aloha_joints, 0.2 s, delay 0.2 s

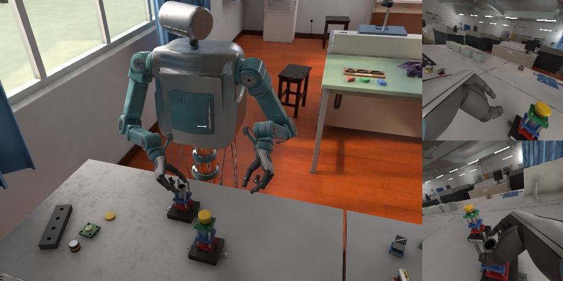R joints 20 18 -47 112 14 -44 79, 431 63 940, 4 83 -56, 100 -4 0, 31, tips 15 15 125, 15 78 126, 6 44 74. L joints -8 28 12 137 14 -66 86, 454 332 1019, 64 -45 -62, -58 -82 0, 11, tips 15 -28 124, 15 -66 125, 6 -44 74. Torso joints 359. Base. Camera 1293 508 1770, -78 -29 -55, -32 95 -4
[-0.141, 0.482, 0.217, 2.395, 0.244, -1.160, 1.498, 0.12, 0.015, -0.028, 0.124, 0.015, -0.066, 0.125, 0.006, -0.044, 0.074, 0.344, 0.315, -0.825, 1.950, 0.242, -0.771, 1.375, 0.33, 0.015, 0.015, 0.125, 0.015, 0.078, 0.126, 0.006, 0.044, 0.074, 0.359, 0.000, 0.000, 0.000]

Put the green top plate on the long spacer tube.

[-0.141, 0.482, 0.217, 2.396, 0.244, -1.160, 1.498, 0.12, 0.015, -0.028, 0.124, 0.015, -0.066, 0.125, 0.007, -0.044, 0.074, 0.398, 0.316, -0.815, 2.045, 0.267, -0.897, 1.407, 0.33, 0.015, 0.014, 0.125, 0.015, 0.078, 0.125, 0.006, 0.044, 0.074, 0.359, 0.000, 0.000, 0.000]
